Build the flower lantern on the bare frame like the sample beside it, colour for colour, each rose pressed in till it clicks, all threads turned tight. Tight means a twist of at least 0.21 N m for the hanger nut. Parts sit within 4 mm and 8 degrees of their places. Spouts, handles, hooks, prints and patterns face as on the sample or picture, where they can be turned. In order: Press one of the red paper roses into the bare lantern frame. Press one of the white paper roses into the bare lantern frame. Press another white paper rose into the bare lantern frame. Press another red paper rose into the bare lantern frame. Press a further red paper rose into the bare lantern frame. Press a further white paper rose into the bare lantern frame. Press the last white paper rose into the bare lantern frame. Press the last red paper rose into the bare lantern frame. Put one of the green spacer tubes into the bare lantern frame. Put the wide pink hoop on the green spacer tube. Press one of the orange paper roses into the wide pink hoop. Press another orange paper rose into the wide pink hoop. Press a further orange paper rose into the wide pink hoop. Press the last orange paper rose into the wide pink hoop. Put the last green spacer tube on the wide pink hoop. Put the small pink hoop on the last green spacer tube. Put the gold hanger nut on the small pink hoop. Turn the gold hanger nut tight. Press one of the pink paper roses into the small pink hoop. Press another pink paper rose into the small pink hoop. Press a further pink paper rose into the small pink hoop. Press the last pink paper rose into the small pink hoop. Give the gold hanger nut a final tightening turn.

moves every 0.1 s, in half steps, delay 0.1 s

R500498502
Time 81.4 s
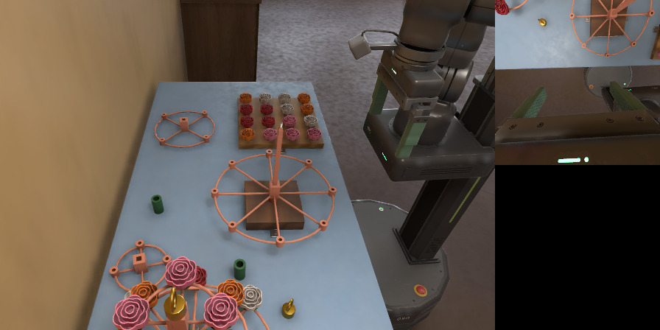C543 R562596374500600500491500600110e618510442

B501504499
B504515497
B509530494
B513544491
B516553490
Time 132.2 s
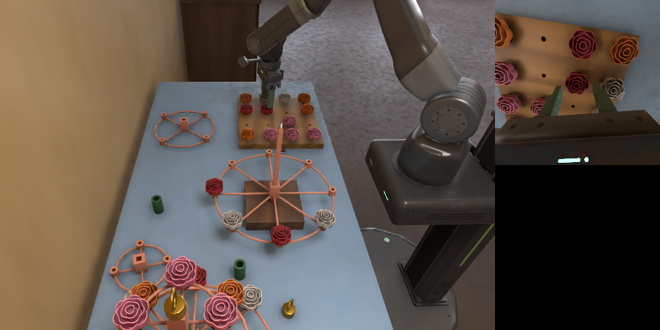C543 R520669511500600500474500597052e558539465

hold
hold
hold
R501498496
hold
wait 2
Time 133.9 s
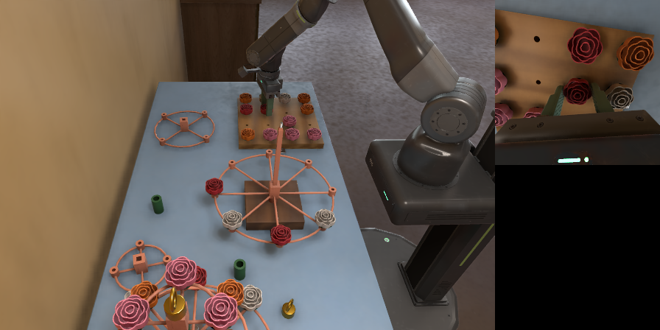C543 R520677510500600500474500597046e554543468

R501498498
R501498498500500500497
hold
hold
R502498500500500500497
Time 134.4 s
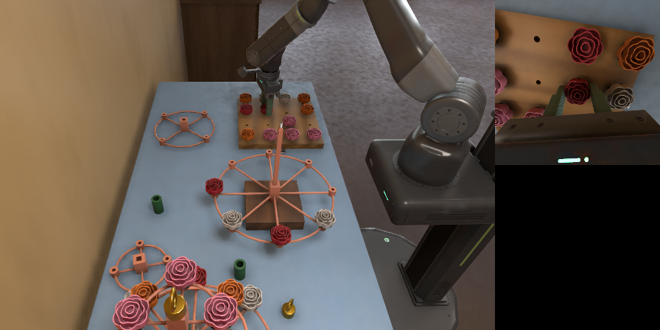C543 R520677510500600500475500597041e554543468

hold
hold
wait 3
R501494498
R501474498
R503450495
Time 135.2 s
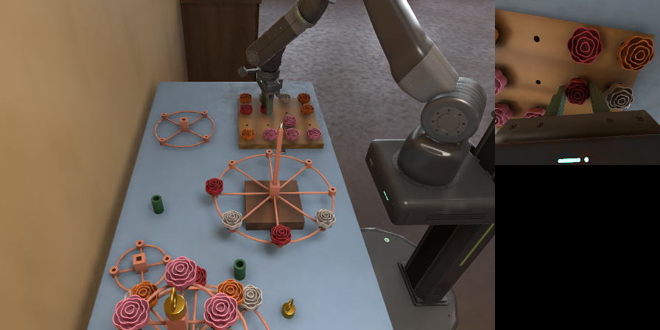C543 R520677510500600500475500597038e554543468

R509432479
R518428455
R527442430
R533460412
R535472403
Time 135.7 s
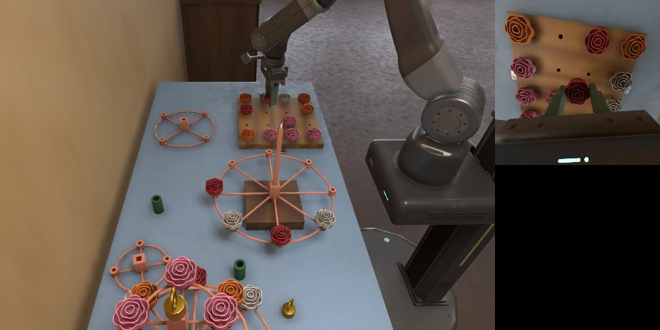C543 R523662502500600500475500597038e563531458

R536478401
R536482401500500500500
R536482401
R536482401
R536484401
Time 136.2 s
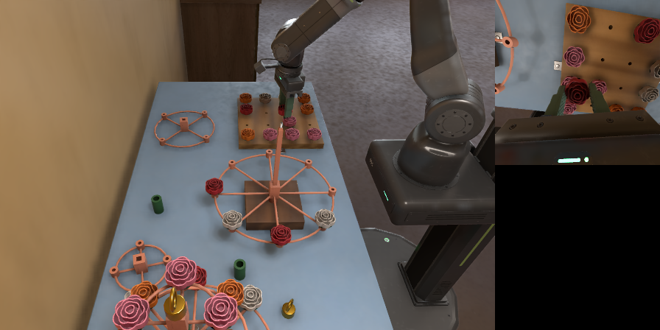C543 R532656476500600500475500597038e572521442

R536484401
R536484401
R536484401
R537484403
R537484403
